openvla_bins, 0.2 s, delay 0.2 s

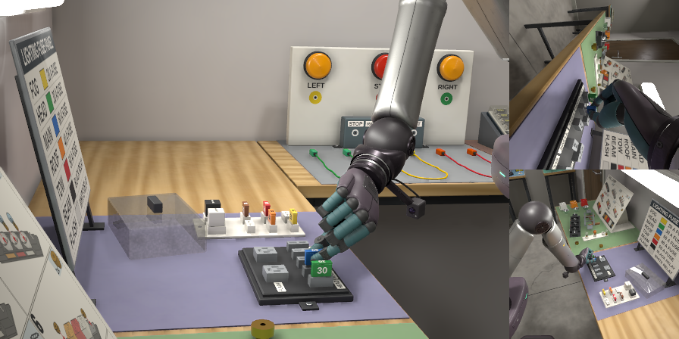R 86 117 969, -75 66 -8, 20 11 -97, 0, tips 12 41 123, 16 57 126, 7 45 64, -10 43 57, -22 41 52. Camera 1231, 3 -97 -23

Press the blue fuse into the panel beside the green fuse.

128 128 128 128 128 128 2 128 128 128 128 128 128 128 128 128 128 128 128 128 128 128
